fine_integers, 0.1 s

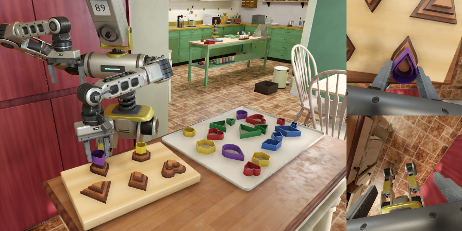R 325 -106 252, 0 0 -100, 0 -100 0, 110. L 577 110 82, 1 1 -100, 61 -79 -1, 45. Base. Camera 1271 460 546, -91 -13 -40, -15 99 1
32475,-10637,25234,-31408,9,1,11000,57702,11001,8243,-29654,-10092,-159,4498,0,0,0

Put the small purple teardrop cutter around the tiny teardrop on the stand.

32466,-10627,25232,-31410,8,1,11000,57652,10984,7037,-29657,-10094,-157,4162,-26,1,0
